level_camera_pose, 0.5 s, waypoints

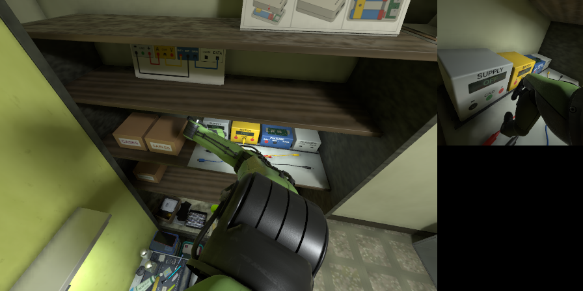R -16 607 642, -3 93 37, 95 -9 29, 18, tips 17 24 106, 17 70 108, 7 43 74, -10 40 66. Base. Head -63 45. Camera 1610, 0 71 71, 100 0 0
R496652411497593537595491529018t500500500i500500500m500500500r500500500 B500500500 E500500

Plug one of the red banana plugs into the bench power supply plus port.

R482652408481591537580493559018t499500500 E501500
